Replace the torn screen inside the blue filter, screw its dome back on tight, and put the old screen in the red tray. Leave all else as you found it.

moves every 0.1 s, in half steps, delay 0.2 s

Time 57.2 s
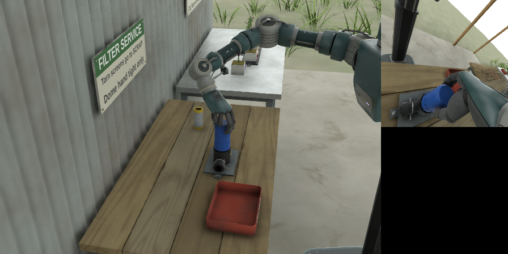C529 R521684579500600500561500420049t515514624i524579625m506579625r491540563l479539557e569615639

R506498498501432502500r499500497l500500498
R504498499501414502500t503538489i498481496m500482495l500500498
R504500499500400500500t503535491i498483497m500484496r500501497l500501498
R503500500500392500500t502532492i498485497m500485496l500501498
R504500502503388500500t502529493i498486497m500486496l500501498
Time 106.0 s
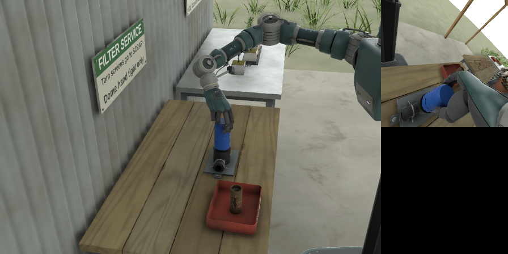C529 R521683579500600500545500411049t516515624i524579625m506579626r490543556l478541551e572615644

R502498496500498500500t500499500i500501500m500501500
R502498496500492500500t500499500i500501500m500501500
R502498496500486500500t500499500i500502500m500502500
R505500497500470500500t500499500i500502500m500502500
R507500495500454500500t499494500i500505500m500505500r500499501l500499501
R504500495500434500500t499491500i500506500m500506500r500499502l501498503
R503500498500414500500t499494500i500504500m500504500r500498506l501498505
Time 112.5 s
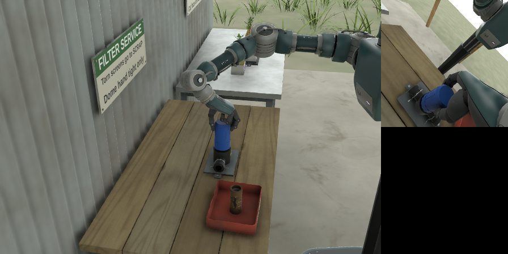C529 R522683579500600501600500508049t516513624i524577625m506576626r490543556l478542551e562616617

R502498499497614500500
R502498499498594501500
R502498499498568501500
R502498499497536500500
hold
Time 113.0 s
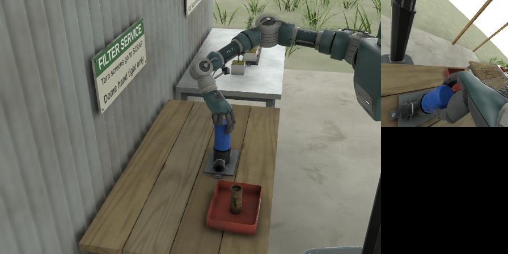C529 R522684579500600501554501416049t514512624i524577626m506576626r490543556l478542551e569615639

hold
Rt504521497i499490498m500490497
R504498499500498500500t501507499i500497499m500496499
R504498499500492500500t500499500i500501500m500501500
R504498499500486500500t500499500i500501500m500501500
R503498500498472501500t500499500i500502500m500502500
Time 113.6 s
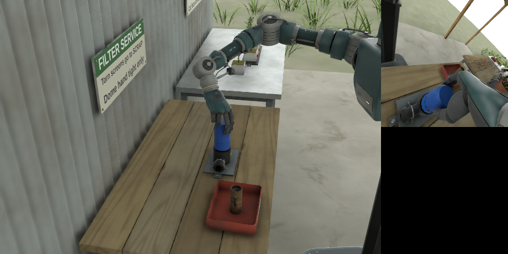C529 R522684579500600500546500411050t515512624i524577625m506577626r490543556l478542551e571614643

R502498499498454501500t500498500i500502500m500502500
R500500497501432502500t500496500i500506500m500506500r500499501l500499501
R500500497501414502500t500496500i500507500m500509499r500497503l500500503
R503500498500398500500m500507499r500498506l500499504
R504500499500388500500t501500500i500502500m500502500r500499504l501497504
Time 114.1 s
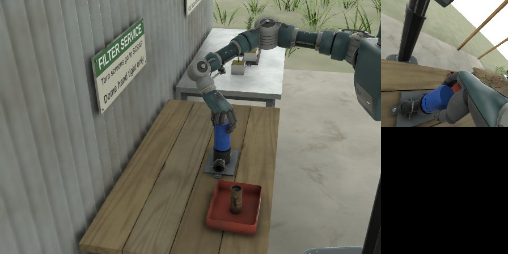C529 R522684579500600500574500433058t514508624i524581626m506581626r490542556l478541551e567616635

R504500499501382502500r500500503l501498504
R503500500501382502500r500500502l501499504
R503498500501382502500r500500502e496472456
R501498502501382502500r500500502
R501498502501382502500r500500502
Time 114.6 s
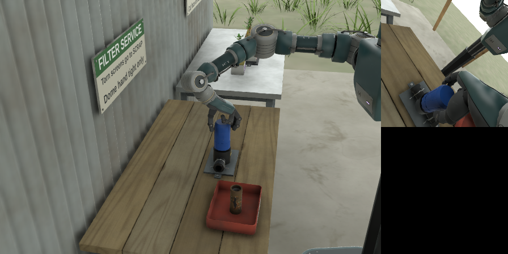C529 R522684579500600499596501529065t515507624i524587626m506587626r490540562l479539558e561617615

R502500499500382500500r500500502
R502500499500382500500
R500498500500382500500
R499498498500382500500e519458548
R500498497501384502500
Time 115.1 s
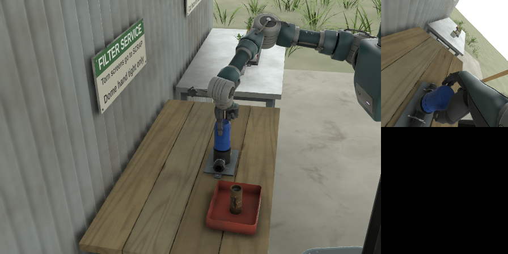C529 R521684580500600499515501599065t515507624i524587626m506587626r491540565l479539559e563607616

R500498497501384502500
R500498497498384501500
R500500497497384500500
R502500496499384498500e546516600
R502498496498388501500
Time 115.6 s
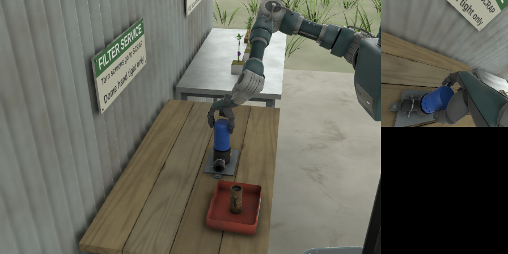C529 R521684580500600500418500558065t515507624i524587626m506587626r491540566l479539559e570598633

R500498497498396501500
R500498497498412501500e534516552
R499498498498432501500e524520537
R499498498498460501500
R499496498498484501500
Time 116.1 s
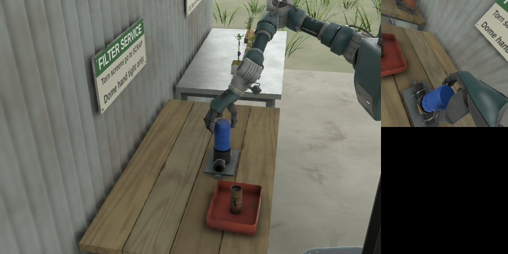C529 R521684579500600501407501463065t515507624i524587626m506587626r491540566l479539559e581601654

hold
hold
R503500500500504500500t500502500i500499500m500499500
Rt500507500i500494500m500493500
R502500499500504500500t500512500i500489500m500488500
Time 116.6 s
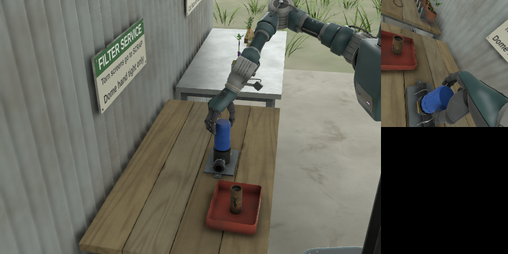C529 R521683579500600500416500446065t515507624i524587626m506587626r491540566l479539559e583602656

R502498499500504500500t500501500i500497500m500496500
R502498496500504500500t500509500i499499500m500499499r500500499l500500499
R502498496500504500500t501524496i499493499m500494497r500500497l500500498
R502498496500508500500t503538490i498484497m500486495l501500497
R500498497500514500500t504538489i499484497m500485496r500500497
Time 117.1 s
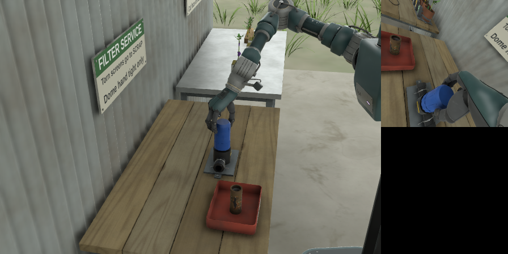C529 R521683579500600500414500449053t515511624i524580626m506579626r491540566l479539559e583603656

R500498497500528500500t505541488i498479496m500481495r500500497l501501497
R499498496500546500500
R499500498500568500500r499500497l500500498
R500500497503586500500t505538489i498482497m499483496r499500497l500500498
R500500497503604500500t504534491i498485497m499486496l500500498e452496428
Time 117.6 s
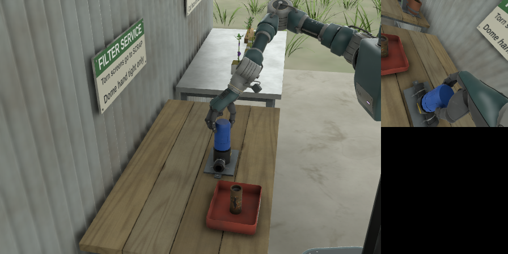C529 R521684580501600500407500464048t514515624i524579625m506578625r491540561l479540555e581604655

R499500498503614500500t504531493i498486498m500487497r500501498l500501498
R500500500503618500500t504529493i499488498m500489497
R500500500503620500500t504528494l500501499
R500500500503620500500t504527495i499489499m500490498r500502499l500501499
R502500499502620499500t505528494i499489498e472520422
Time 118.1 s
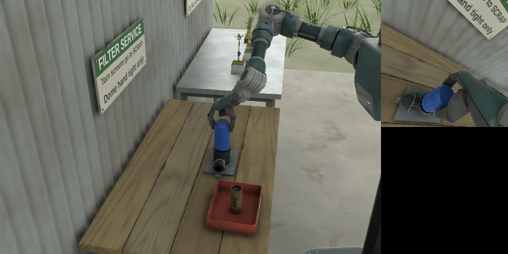C529 R521684579501600500413501550049t513514625i523578625m506577625r490540557l479540552e569605636

R503500500502618499500t506530493i499488498m500489497e479504422
R503500500503618500500e485502430
R502500499503620500500t506533492i498486497m500487496r499501499
R502500499502620499500t506535491i498485497m500486496e489536464
R503500500502620499500i498484497m500485496
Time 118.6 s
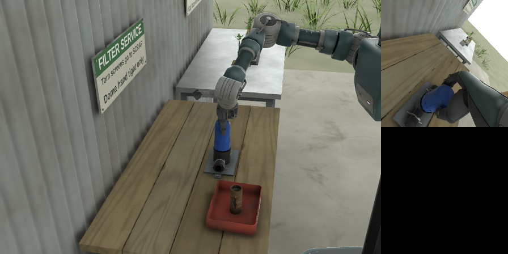C529 R522684579500600500517500599049t513514624i524578625m506578625r490542556l478541551e563608616

R503500500502618499500t506534491
R503500500500618500500
R503498500502620499500
R504498499502620499500
R504498499502618499500e517506576
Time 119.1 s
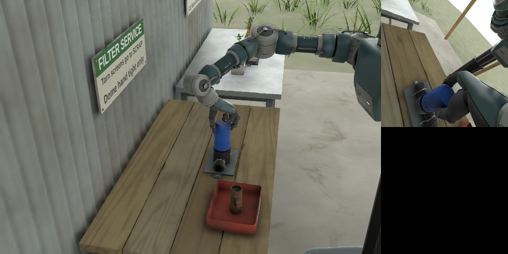C529 R522684579500600500596501529049t514515624i524579625m506578625r489543556l478541551e561617615

R504498499500618500500t505533492
R504498499499616498500
R503498498499594498500
R503498498499566498500t506531493i499485498m500486497
R505496497499536498500
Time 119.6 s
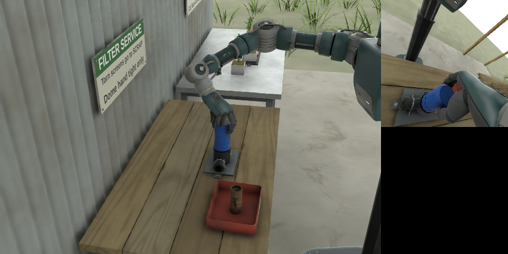C529 R521684579499600501570501428049t514514624i524579625m506578625r489543556l478541551e568618636

hold
hold
Rt505530493i498486497m499487496
R506498498t503522496i499490498m500491497
Rt501508499i500497499m500497499
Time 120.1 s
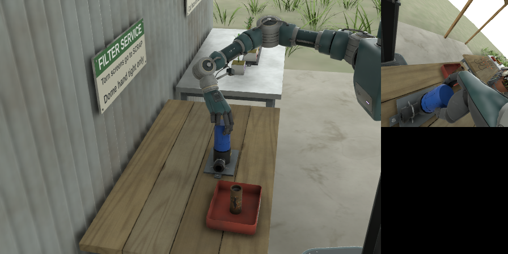C529 R521684579500600500545500411049t515514624i524579626m506578625r489543556l478541551e571617644

R506498498500498500500t500499500i501500500m501500500
R506498498500492500500t500499500i500501500m500501500
R505498497500484500500t500499500i500502500m500502500
R503498498500472500500t500499500i500503500m500503500
R503500498500454500500t500495500i500505500m500505500r500499501l500499501
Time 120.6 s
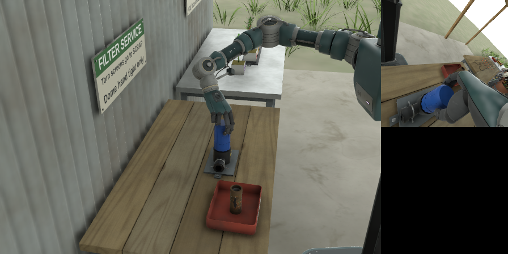C529 R522684579500600500547500412053t515511624i524580625m506579625r489543556l478541551e571617644

R502500499500432500500t500493500i500506500m500506500r500499502l501498503
R503500498500414500500t500496500i500503500r500498506l501498505
R503500498500398500500t500499500r500499504
R504500499500388500500t500502500
R504498499501384502500r501498503l500500502
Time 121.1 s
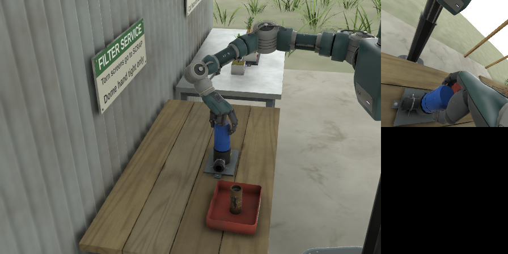C529 R522684579500600500579500439065t515506624i524586625m506585625r490542557l478540553e565619631

R503498500501382502500r501498503e491468431
R501498502501382502500r500499503l500500502
R501498502501382502500
R503500500500382500500r500501501l501500502e504464495
R500498500500382500500r500501501
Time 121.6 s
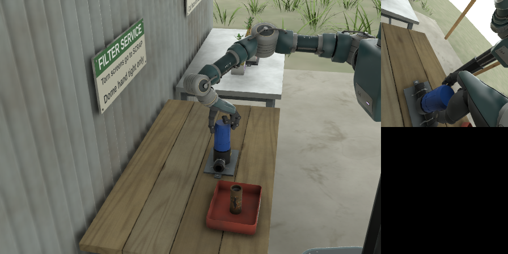C529 R522684579500600499587501549064t515507624i524586625m506586625r491539564l478539558e561614613

R500498500500382500500r500501501
R502500499500382500500
R502500499500384500500r500500501
R500498497498384501500
R500498497498382501500
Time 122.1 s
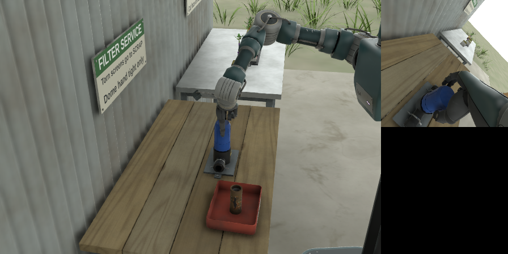C529 R521684580501600500493500600064t515507624i524586625m506586625r490540566l479539559e564604618

R500498497498382501500
R500498497498384501500
R500498497498384501500
R502498496498390501500e546500580
R500498497498396501500
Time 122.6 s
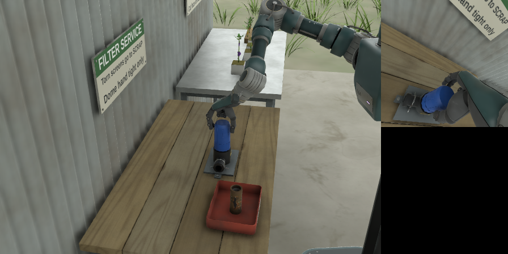C529 R521684579501600500412501548064t515507624i524586625m506586625r490540566l479539560e572598638

R500498497498412501500e532504546
R499498498498432501500e522520538
R499498498498460501500
R500500500497484500500
hold
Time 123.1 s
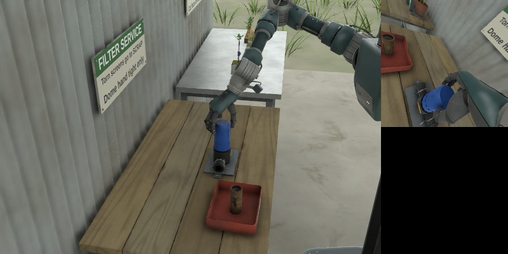C529 R521684579500600501412501452064t515507624i524586625m506586625r490540566l479539560e582599654

hold
R502498496501502502500t500501500i500498500m500499500e500512503
R500498497501504502500t500507500i500493500m500493500e500520507
R502500499500504500500t500512500i500488500m500488500e501520509
R502500499500504500500t500512500i500488500m500488500e500516507
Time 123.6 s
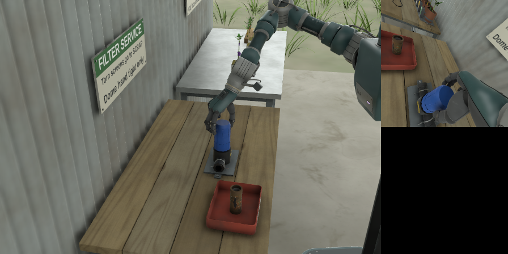C529 R521684579500600500416500447064t515507624i524586625m506586625r490540566l479539560e582601655

Rt500503500i499500500m500501500
R503500498500504500500t501518498i498494499m500496498r500501498l500500498
R503498498500508500500t503533493i498487498m500489496r500500497
R500498497500514500500t504540489i498482496m500484495l501500497
R500498497500530500500t504538489i498481496m500484495r500500497
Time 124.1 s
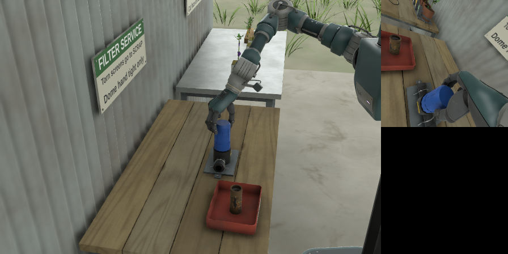C529 R521684579500600500414500449051t515512625i524578625m506578625r490540566l479539559e582604656

R500498497501548502500t504541487i498478495m500480494r500500497l501500497
R500498497503568500500r500500497
R499498498502586499500r500500497l500500498
R499500498500602500500r500500497l500500498e456500433
R502500499501612502500
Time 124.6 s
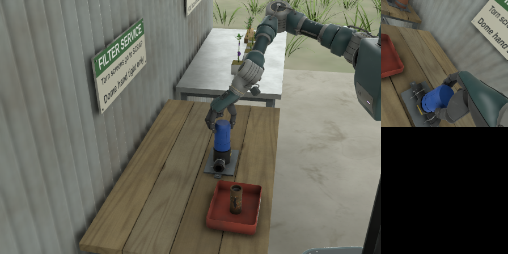C529 R521684579500600500401500483048t514514624i525578625m507577625r491540561l480539555e579605653

R502498499503616500500t507542487m499482494r499501498l500501498
R502500499502618499500e457508408
R502500499502618499500
R502498499503616500500r500501499l500501499e471522420
R503500498502616499500e479510424
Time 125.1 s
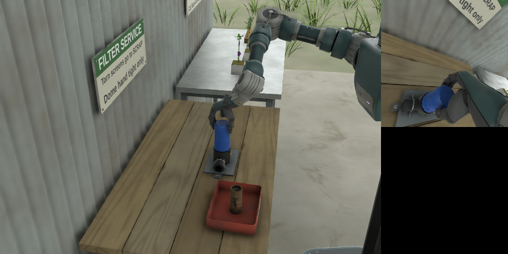C529 R521684580500600499434501575048t513513624i525577625m506576625r490541557l479540552e567607632

R503500498502618499500e485504430
R503498498502618499500t507542487r500502499l500501500e488500435
R503498498502618499500
R503498498500618500500
R503498498500616500500
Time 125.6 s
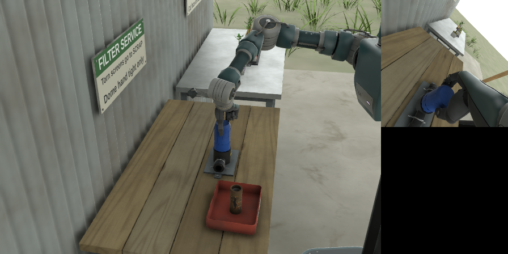C529 R522685580500600500526500597048t514514624i525577625m506577625r490541557l478541551e562609613

R503498498502616499500
R502498496502616499500
R502498496500606500500e507512544
R502498499500594500500
R502496499499580498500
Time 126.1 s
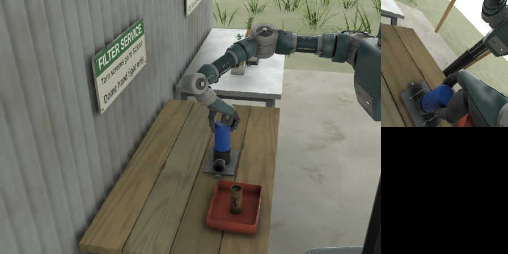C529 R522685579500600501599500512048t516514624i525578625m506577625r490543556l478542551e561617616

R503496498499570498500
R503496498500560500500
R502496496500550500500
R502496496500542500500
R502496496497536500500t510541488i496478495
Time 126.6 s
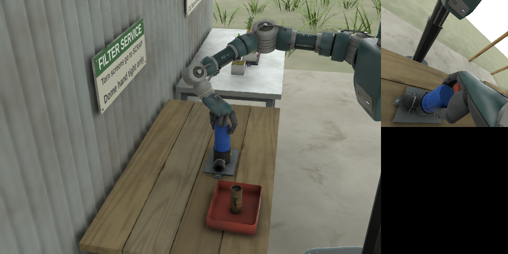C529 R522685579500600501585500447048t514514624i525577625m506577625r490543556l478542551e565617631

R502496496497524500500
R502496496500514500500
R502496496500510500500t512541487m499480494
R502496496500510500500
R502496496500510500500
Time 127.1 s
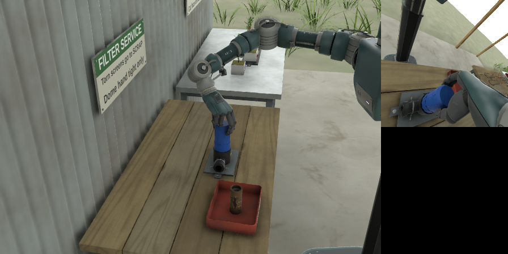C529 R522685579500600500565500424048t512514624i524577625m507577625r490543556l478542551e568616637

R502496496498510501500
R502496496498510501500
R502496496500510500500t512542487
R502496496500510500500
R503498498500498500500
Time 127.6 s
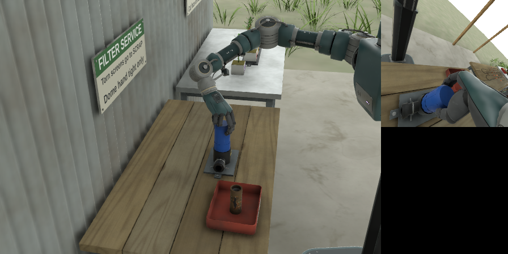C529 R522685579500600500559500419048t512514624i524577625m507577625r490543556l478542551e569616639

Rt515542487
hold
hold
hold
Rt510529494i498486497m499487497
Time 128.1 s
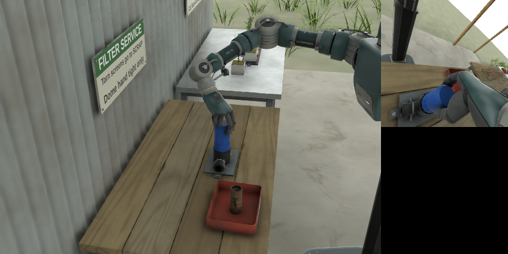C529 R522685579500600500560500420048t513514624i524577625m507577625r490543556l478542551e569616639

R503498498500502500500t502507500i499497500m500497500
R503498498500500500500t500499500i500501500m500501500
R503496498500500500500t500499500i500501500m500501500
R502484499t501499500i500502500m500502500
R502464499t501499500i500503500m500502500
R504434499498502501500t501494499i500507500m500506500r500499502l500499501
R513414501496500505500t502492500i500511500m500511500r500497503l500500503
